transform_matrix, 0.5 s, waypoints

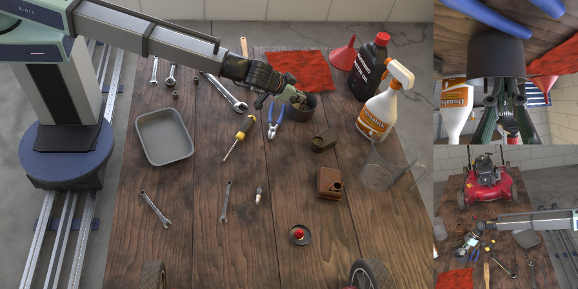R 226 962 790, -27 70 -66, -94 -34 2, 4. Base. Camera 1066 658 1666, -59 3 -80, 2 100 2
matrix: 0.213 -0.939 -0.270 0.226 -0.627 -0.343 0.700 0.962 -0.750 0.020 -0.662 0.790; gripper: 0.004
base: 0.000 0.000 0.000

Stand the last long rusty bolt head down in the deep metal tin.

matrix: 0.209 -0.939 -0.272 0.226 -0.631 -0.342 0.696 0.962 -0.747 0.026 -0.664 0.789; gripper: 0.019
